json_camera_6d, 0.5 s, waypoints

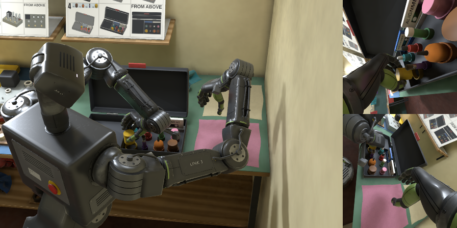R 143 -24 1501, 4 77 64, -74 -41 54, 59, tips 15 10 124, 21 84 125, 4 84 125, -12 85 122, -28 87 109. L -159 81 1586, -64 59 49, 4 66 -75, 35, tips 14 -23 124, 21 -73 125, 4 -73 125, -13 -68 122, -28 -70 109. Base. Camera 1953, -4 -77 -63
{"right": {"position": [0.143, -0.024, 1.501], "rotation": [-0.673, 0.492, -0.552, -0.738, -0.406, 0.538], "gripper": 0.059, "thumb": [0.015, 0.010, 0.124], "index": [0.021, 0.084, 0.125], "middle": [0.004, 0.084, 0.125], "ring": [-0.012, 0.085, 0.122], "little": [-0.028, 0.087, 0.109]}, "left": {"position": [-0.159, 0.081, 1.586], "rotation": [0.766, 0.466, 0.442, 0.036, 0.657, -0.753], "gripper": 0.035, "thumb": [0.014, -0.023, 0.124], "index": [0.021, -0.073, 0.125], "middle": [0.004, -0.073, 0.125], "ring": [-0.013, -0.068, 0.122], "little": [-0.028, -0.070, 0.109]}, "base": [0.000, 0.000, 0.000]}

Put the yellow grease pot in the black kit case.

{"right": {"position": [0.143, -0.023, 1.502], "rotation": [-0.673, 0.492, -0.552, -0.738, -0.405, 0.539], "gripper": 0.059, "thumb": [0.015, 0.010, 0.124], "index": [0.021, 0.084, 0.125], "middle": [0.004, 0.084, 0.125], "ring": [-0.012, 0.084, 0.122], "little": [-0.028, 0.087, 0.109]}, "left": {"position": [-0.157, 0.090, 1.593], "rotation": [0.766, 0.470, 0.438, 0.029, 0.656, -0.754], "gripper": 0.020, "thumb": [0.017, -0.039, 0.121], "index": [0.020, -0.061, 0.123], "middle": [0.004, -0.068, 0.123], "ring": [-0.013, -0.068, 0.122], "little": [-0.027, -0.070, 0.109]}, "base": [0.000, 0.000, 0.000]}
